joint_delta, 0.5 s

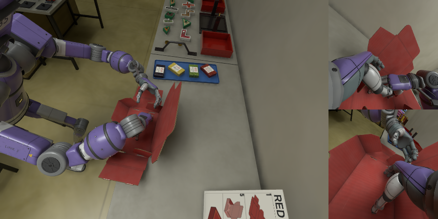R joints 99 14 -43 65 71 -85 -44, 628 -26 802, -1 -5 -100, 20 98 -5, 96, tips 15 -12 123, 21 106 124, 3 105 127, -12 107 121. L joints 80 41 -43 86 114 -32 32, 639 66 895, -6 -99 -12, -100 5 8, 67, tips 15 -6 125, 21 -88 125, 4 -88 125, -12 -89 122. Torso joints 279. Base. Camera 739 -380 1528, -2 55 -83, 99 12 6

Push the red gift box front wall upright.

R479588550723464468759500t500500500i500499501m501500499r500499500 L467534492552512528499499t500500500m500500500r499501500
